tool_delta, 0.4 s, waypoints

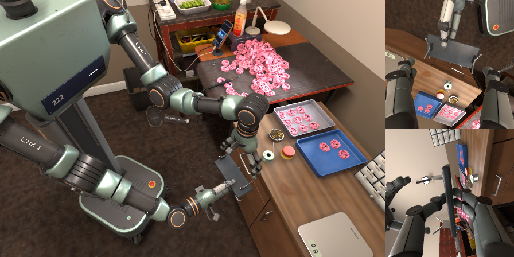R 137 773 351, 85 4 52, -12 98 13, 6, tips 0 -12 145, 12 11 146, -12 12 147. L 155 673 392, 0 100 -6, -66 5 75, 126, tips 0 75 145, 12 -74 147, -12 -74 147. Camera 1605, 0 79 62, 100 1 0

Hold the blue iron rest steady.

R493461498500500500494t500521489i500483492m500481491 L502498460500500500500t500501500i500500500m500500500
